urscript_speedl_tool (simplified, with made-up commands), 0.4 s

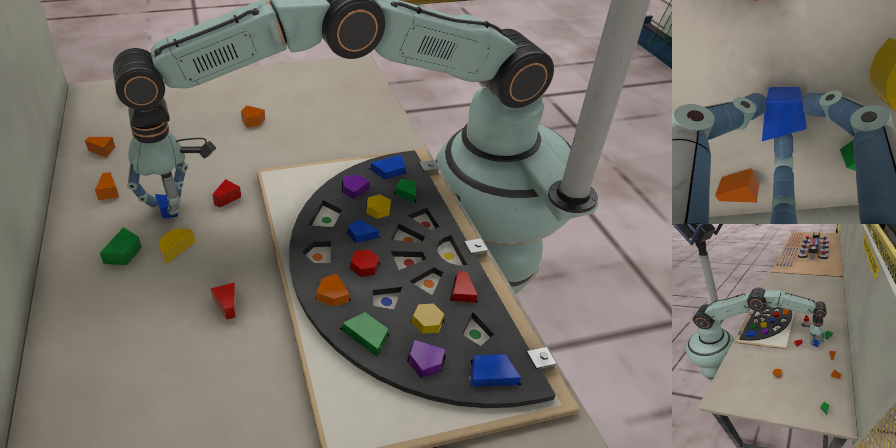R -297 712 811, 0 100 1, -46 1 -89, 33, tips 0 -24 147, 21 13 146, -22 12 146. Base. Camera 742, 2 69 73, 100 -2 0

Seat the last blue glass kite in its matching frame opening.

speedl(in_tool([0.000, 0.000, -0.062, 0.00, 0.00, 0.00]), a=5)
rq_move(223)
set_thumb([0.000, 0.000, 0.000])
set_index([0.000, 0.000, 0.000])
set_middle([0.000, 0.003, 0.001])
set_base([0.000, 0.000, 0.000])
